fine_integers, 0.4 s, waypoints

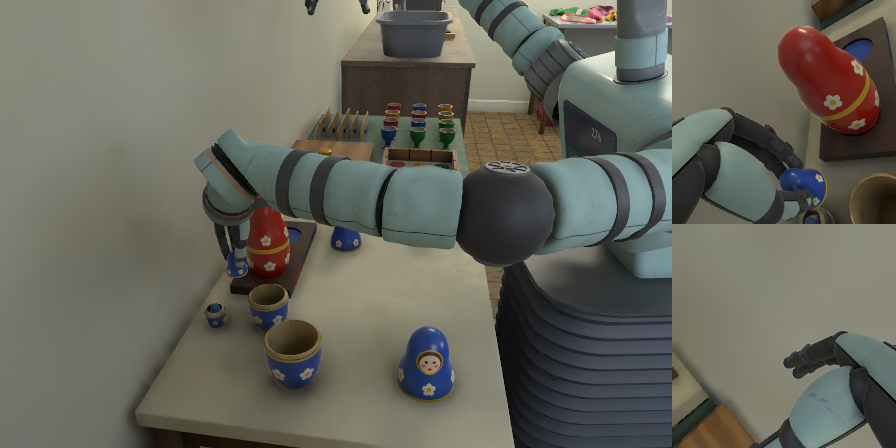R 533 -224 404, 0 0 -100, 100 0 0, 81, tips 13 -10 103, 18 89 104, 3 90 105. L 686 146 112, -1 -1 -100, -51 86 0, 16, tips 13 -25 104, 20 -53 105, 6 -54 105. Base. Camera 531 755 508, 1 -87 -49, -100 -1 -1
53335,-22421,40439,22216,22196,34,8060,1259,-1034,10330,1784,8897,10428,338,8962,10529,68647,14561,11194,8294,-30210,87,1582,1274,-2474,10420,2017,-5261,10470,566,-5372,10493,0,0,0

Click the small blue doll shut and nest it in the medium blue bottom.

53354,-22447,40422,22214,22198,35,8060,1258,-1032,10331,1784,8896,10429,337,8961,10529,72380,16092,7943,9379,-29952,55,130,1368,-3462,10136,1928,-4795,10321,547,-4887,10295,-7,-5,0
